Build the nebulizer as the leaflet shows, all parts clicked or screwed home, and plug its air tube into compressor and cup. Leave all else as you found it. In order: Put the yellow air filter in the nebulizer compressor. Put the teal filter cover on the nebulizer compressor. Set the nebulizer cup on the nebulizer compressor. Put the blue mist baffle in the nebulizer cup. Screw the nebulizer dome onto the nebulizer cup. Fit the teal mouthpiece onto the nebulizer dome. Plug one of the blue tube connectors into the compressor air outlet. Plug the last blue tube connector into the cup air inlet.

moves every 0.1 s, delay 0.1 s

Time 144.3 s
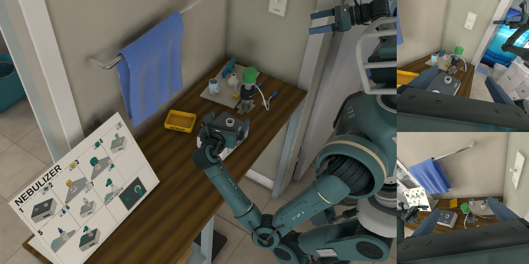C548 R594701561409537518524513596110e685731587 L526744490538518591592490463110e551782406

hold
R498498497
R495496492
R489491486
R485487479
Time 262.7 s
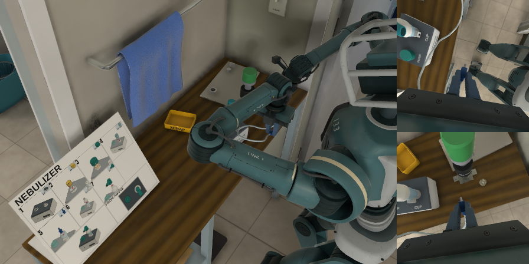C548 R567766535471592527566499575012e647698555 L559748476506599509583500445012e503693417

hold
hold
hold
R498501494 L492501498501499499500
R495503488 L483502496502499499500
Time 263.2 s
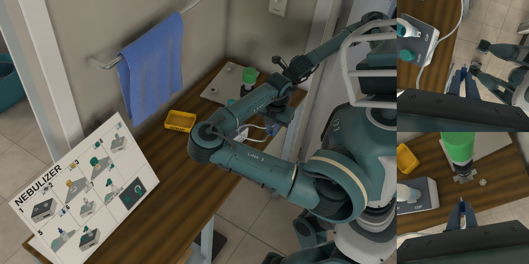C548 R567766535471592527566499575012e647698555 L559748476506599509583500445012e503693418

R492506482499500499500 L471503494504498498500
R490508476 L461504492505497497500
R489509472 L455504491506496496500
R487509468499500499500 L452505490507496496500
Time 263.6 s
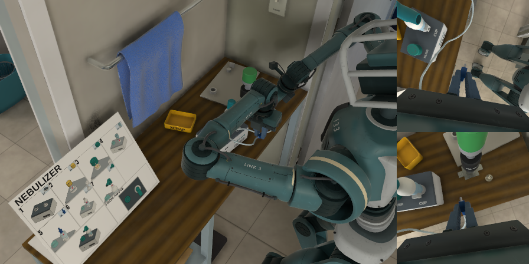C548 R564768529471592526566499575012e640699555 L550749474508599513585500447012e499696405

R486510466e460503491 L451505491507496496500
R486511466499500499500 L451506494507495496500
R486510466499500499500 L452509501508495496500
R486510466499500499500 L455513510509495496500
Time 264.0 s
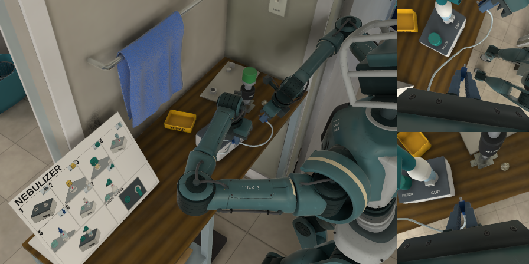C548 R558773513472593525566499575012e623701552 L526752470514596525588500453012e497703384

R486511465499500499500 L460516521510495496500e501513497
R485511466498500499500 L466518531511496496500e499512508
R483513468497501499500 L475520539510496496500
R481516472497501500500e472514480 L482521544509496497500
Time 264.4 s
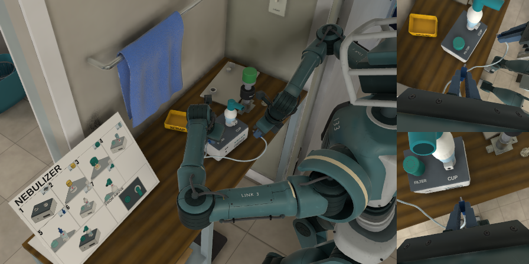C548 R552777498474594524566499575012e608706545 L509759478518590540591500459012e498708381

R477515477496501501500e477510482 L487519546509497497500e502518530
R477518480495501501500 L489521546509497497500e504523532
R477518485495501502500 L490521544508497497500e505520533
R477516489495501502500 L491517542508497498500
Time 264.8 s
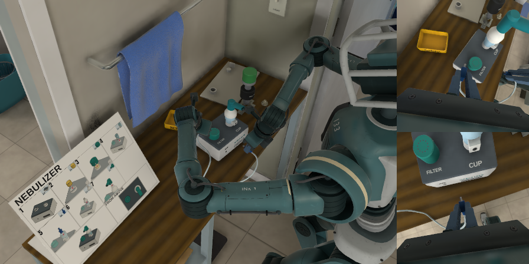C548 R543785487475595519568503574012e597712537 L501768497521583552593499463012e498717394

R483512493496501502500 L494512531506498499500
R488508495497501502500 L496508521504498499500
R494504498 L499504511
R498501500 L501501504
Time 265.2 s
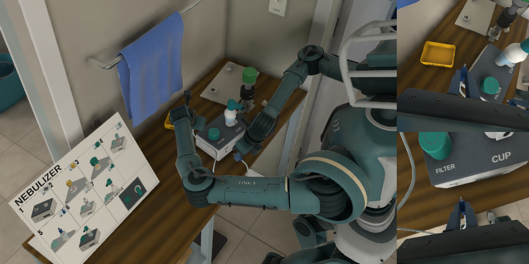C548 R535790484473595514569509572012e594717533 L498773510521578559594500466012e501722405

R500500500
hold
hold
hold
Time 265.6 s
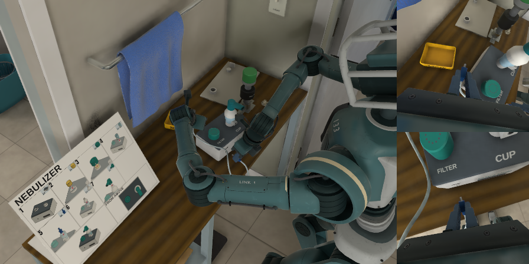C548 R534791483472595514569510572012e594718533 L498774512521577560594500467012e501723406

hold
hold
hold
hold
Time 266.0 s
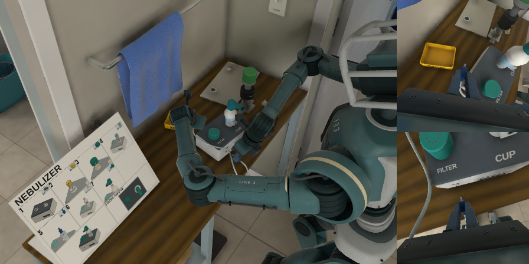C548 R534791483472595514569510572012e594718533 L498774512521577560594500467012e501723406

hold
hold
R497502503 L502506505
R494503505 L504512510
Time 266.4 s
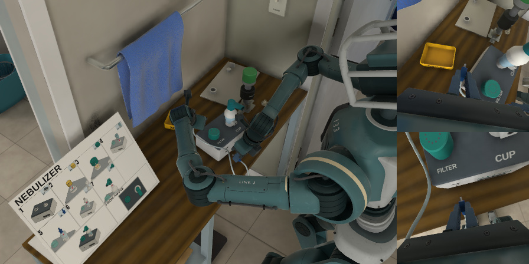C548 R534791483472595514569510572012e594717533 L498774512521577560594500467012e501723406

R493503506501501501500 L505516513
R493502505 L506517513
R493502505 L506515511
R494501505 L505512508
